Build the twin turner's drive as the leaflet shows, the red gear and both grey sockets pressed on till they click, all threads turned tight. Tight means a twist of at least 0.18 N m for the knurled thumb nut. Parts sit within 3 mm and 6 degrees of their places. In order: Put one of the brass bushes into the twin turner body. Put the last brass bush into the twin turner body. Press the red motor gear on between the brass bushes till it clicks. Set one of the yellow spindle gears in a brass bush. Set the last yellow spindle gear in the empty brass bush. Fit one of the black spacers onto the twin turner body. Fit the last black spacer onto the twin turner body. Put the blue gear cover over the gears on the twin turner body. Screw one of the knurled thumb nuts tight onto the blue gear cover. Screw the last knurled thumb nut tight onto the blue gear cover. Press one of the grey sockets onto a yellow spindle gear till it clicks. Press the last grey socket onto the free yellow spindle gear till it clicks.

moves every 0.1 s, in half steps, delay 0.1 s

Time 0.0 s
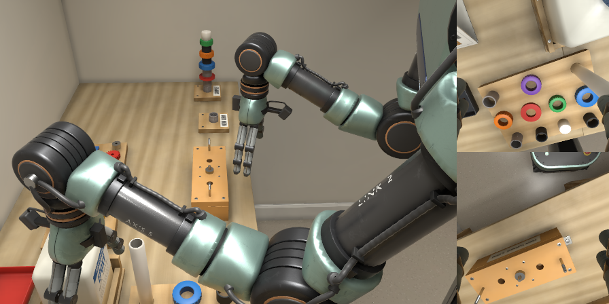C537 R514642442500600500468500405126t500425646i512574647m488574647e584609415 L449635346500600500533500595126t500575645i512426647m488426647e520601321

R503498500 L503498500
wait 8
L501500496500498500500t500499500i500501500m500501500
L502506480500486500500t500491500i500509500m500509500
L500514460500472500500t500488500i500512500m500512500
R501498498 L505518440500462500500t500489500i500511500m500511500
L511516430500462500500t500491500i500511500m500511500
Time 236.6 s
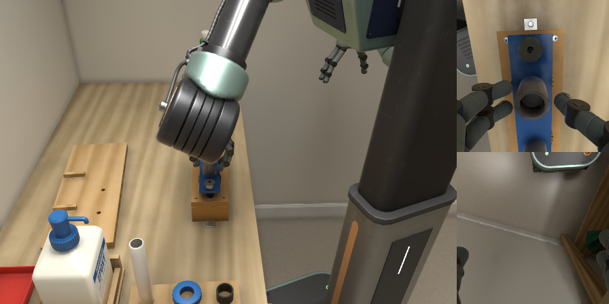C537 R591642545500600500407500463126t500425646i512574647m488574647e617609474 L489656448500600500400500505046t500533646i512469647m488469647e489579371

L503492500m500499500
L501472498
L501452498
L501444498
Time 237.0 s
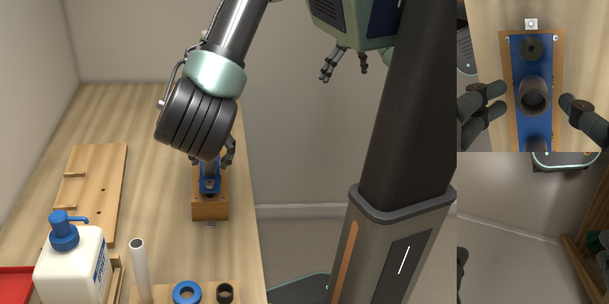C537 R592642545500600500407500463126t500425646i512574647m488574647e617609474 L489654448500600500400500505052t500535646i512466647m488466647e487577371

L501450498
L501470498
hold
hold
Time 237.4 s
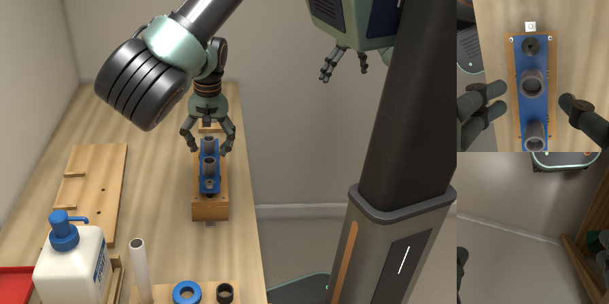C537 R591642545500600500407500463126t500425646i512574647m488574647e617609474 L489644448500600500400500505052t500535646i512466647m488466647e470565374

hold
hold
R501496498 L501496498
R501488498e500488500 L501486498e500488500
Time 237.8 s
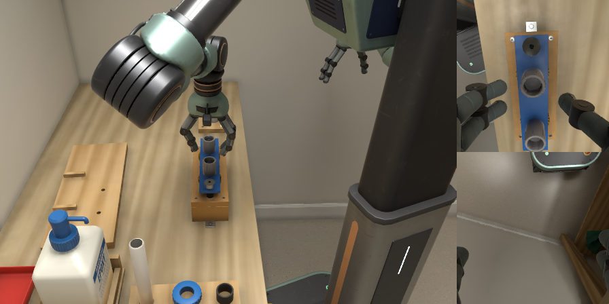C537 R592642545500600500407500463126t500425646i512574647m488574647e617609474 L489644448500600500400500505052t500535646i512466647m488466647e470565374

R503472500e500472500 L503470500e504474498
R503456500e500458500 L503454500e497456500
R503446500e499454502 L501446498e485442505
R501448498e499454502 L501448498e488442505
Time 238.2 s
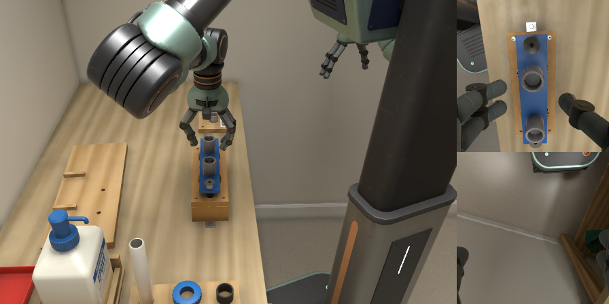C537 R591636545500600500407500463126t500425646i512574647m488574647e617601474 L489637448500600500400500505052t500535646i512466647m488466647e468557375

R501458498e501456498 L501460498e508462497
R501474498e503466497 L503474500e521482492
hold
hold
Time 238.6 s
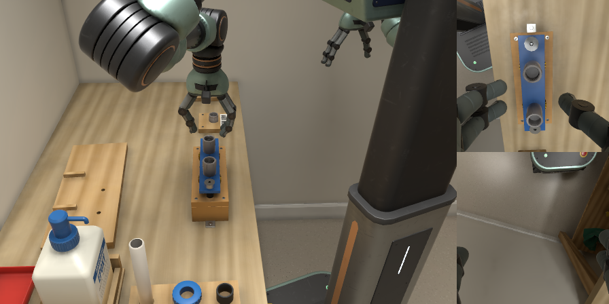C537 R591629545500600500407500463126t500425646i512574647m488574647e617595474 L489631448500600500400500505052t500535646i512466647m488466647e470552374

hold
hold
hold
hold
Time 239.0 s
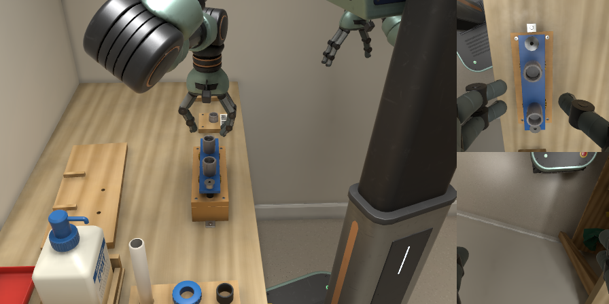C537 R591629545500600500407500463126t500425646i512574647m488574647e617595474 L489631448500600500400500505052t500535646i512466647m488466647e470552374

hold
hold
hold
hold
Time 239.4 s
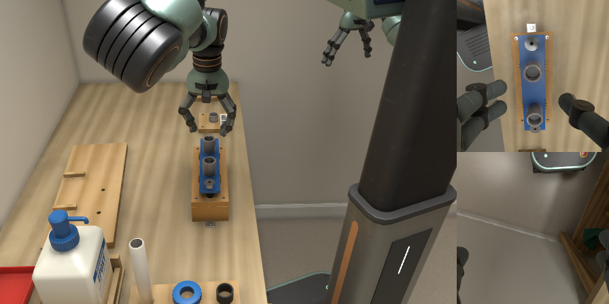C537 R591629545500600500407500463126t500425646i512574647m488574647e617595474 L489631448500600500400500505052t500535646i512466647m488466647e470552374

hold
hold
hold
hold
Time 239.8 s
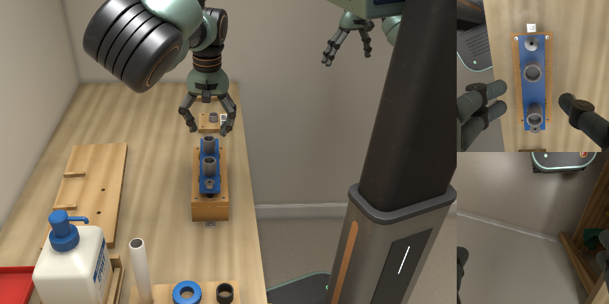C537 R591629545500600500407500463126t500425646i512574647m488574647e617595474 L489631448500600500400500505052t500535646i512466647m488466647e470552374

done
